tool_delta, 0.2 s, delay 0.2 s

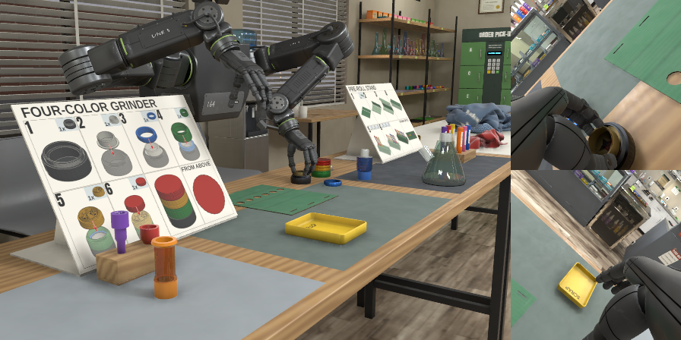R -13 72 1175, 0 100 0, 83 0 -57, 81, tips 13 -10 103, 18 89 104, 3 89 105, -11 90 102, -24 88 86. L 127 283 1525, 0 100 -1, -74 1 67, 31, tips 13 -17 104, 18 -60 105, 3 -61 106, -10 -54 102, -23 -55 92. Base. Camera 319, 0 18 98, 100 0 0

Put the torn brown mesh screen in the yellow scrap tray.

R500500500 L504487480499500501485t500492499i499506499m501505498r500500500l500499500 B500500500
